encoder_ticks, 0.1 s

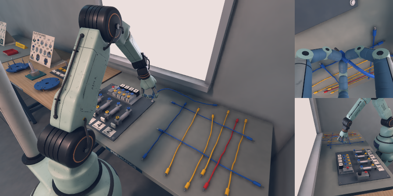R joints -12 30 102 -29 38 84, 533 44 119, 20 -24 -95, 62 -72 31, 11, tips 0 -14 129, 12 5 132, -13 5 132. Torso joints 303. Base. Camera -120 -369 693, 65 46 -60, 57 -82 -1
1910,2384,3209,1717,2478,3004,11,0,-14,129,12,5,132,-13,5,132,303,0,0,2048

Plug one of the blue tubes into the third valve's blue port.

1821,2443,3121,1618,2573,3216,0,0,-13,130,-1,3,123,-1,3,124,303,0,0,2048
